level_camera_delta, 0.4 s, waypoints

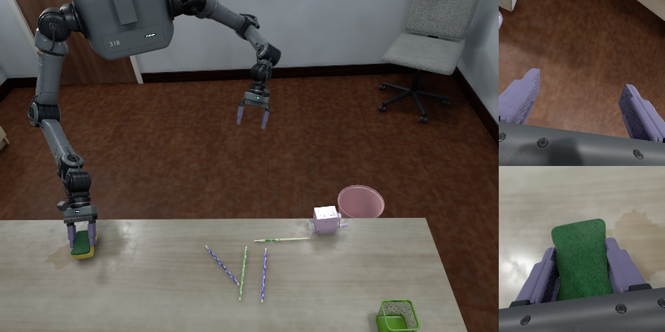R -635 1011 705, 6 67 -74, -100 -1 -9, 54. L -57 925 1197, -25 79 -56, -94 -33 -6, 94. Base. Camera 1768, -5 70 72, 100 7 0

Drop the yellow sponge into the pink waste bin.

R529425536501498500499 L499500500 B500500500
